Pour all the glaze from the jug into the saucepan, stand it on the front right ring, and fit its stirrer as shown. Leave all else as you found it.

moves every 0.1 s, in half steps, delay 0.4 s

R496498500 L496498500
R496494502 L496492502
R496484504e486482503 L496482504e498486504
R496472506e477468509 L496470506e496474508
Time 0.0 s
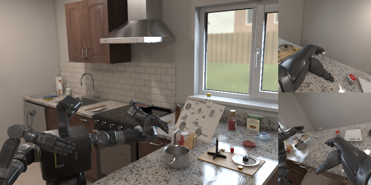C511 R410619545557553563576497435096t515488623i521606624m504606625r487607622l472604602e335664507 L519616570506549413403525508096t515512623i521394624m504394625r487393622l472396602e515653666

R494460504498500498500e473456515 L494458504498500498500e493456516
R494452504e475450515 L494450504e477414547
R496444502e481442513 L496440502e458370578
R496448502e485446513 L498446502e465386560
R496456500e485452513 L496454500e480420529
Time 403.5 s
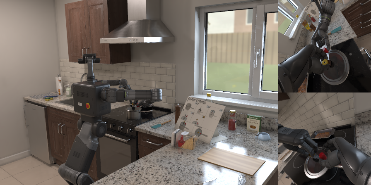C511 R496649855429547553559500580035t515522624i524572626m507572625r490540566l479539560e530602738 L482646863500600500410500543017t515470624i524439625m505436625r490457556l478458550e384600882

Lt494487496i500504499
hold
hold
hold
hold
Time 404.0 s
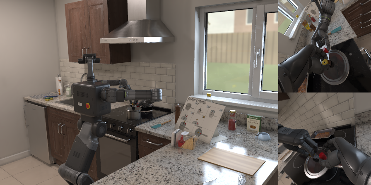C511 R496649855429547553559500580035t515522624i524572626m507572625r490540566l479539560e530602738 L482646863500600500410500543017t515470624i524439625m505436625r490457556l478458550e384600882

hold
hold
hold
hold
hold
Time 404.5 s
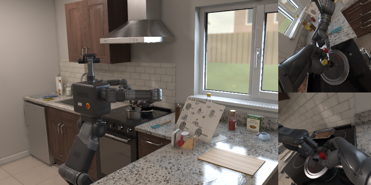C511 R496649855429547553560500580035t515522624i524572626m507572625r490540566l479539560e530602738 L482646863500600500410500543017t515469624i524440625m505435625r490457556l478458550e384600882

hold
hold
hold
hold
hold
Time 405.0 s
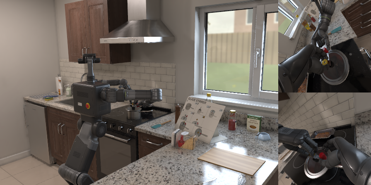C511 R496649855429547553560500580035t515522624i524572626m507572625r490540566l479539560e530602738 L482646863500600500410500543017t515469624i524440625m505435625r490457556l478458550e384600882

hold
hold
hold
hold
Rt499504499
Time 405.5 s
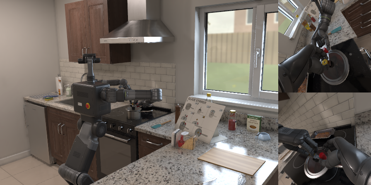C511 R496649855429547553560500580035t515522624i524572626m507572625r490540566l479539560e530602738 L482646863500600500410500543017t515469624i524440625m505435625r490457556l478458550e384600882

Lt497491497i499502499m501506498
Rt499504500 Lt499497500i500501500m500502500
Rt500504500 Lt500501500i500499500m500499500
Lt500501500i500499500m500499500
L498498500t499502500i500498500m500498500
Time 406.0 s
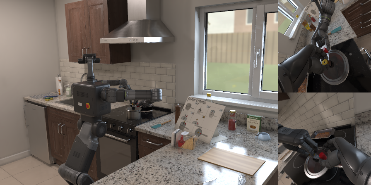C511 R496649855429547553559500580035t515522624i524572626m507572625r490540566l479539560e530602738 L482646863500600500410500543017t514469624i524440625m505435625r490457556l478458550e384600882

Lt499503500i500497500m500498500
Rt500501500 Lt499507499i500491500m500494499r500501502l500501501
Rt500499500 Lt500508500i500490501m500493500r500503503l500501503
Li500492500m501496500r500502506l501502506
Rt500498500 Lt501503500r500501504l501501504
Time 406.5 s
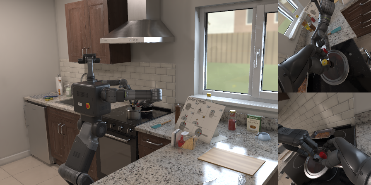C511 R496649855429547553560500580032t515525624i524572626m507572625r490540566l479539560e530602738 L482646863500600500410500543021t515472625i524438625m505432625r490457556l478458550e384600882

Li499499500r500500503
Rt500498500 Lr500500502l500500502
Lr500500502
Lr500500502
R500494496 L498492498r500500502l500500502
